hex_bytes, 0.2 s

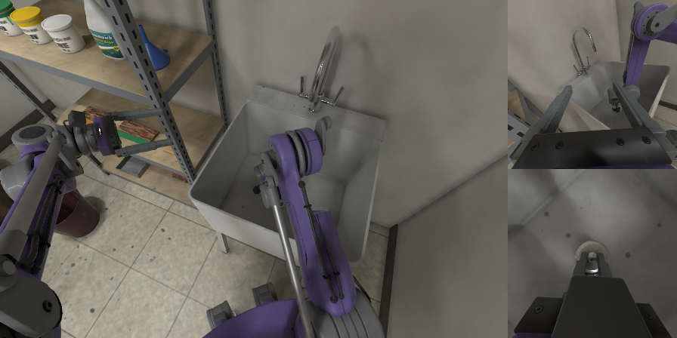R 140 937 473, 41 90 13, 30 0 -95, 19. L -225 439 396, 89 20 41, 37 19 -91, 80. Camera 1000, 0 85 53, 100 0 0

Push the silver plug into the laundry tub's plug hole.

7C6814860800800800FFF800800800800800800000
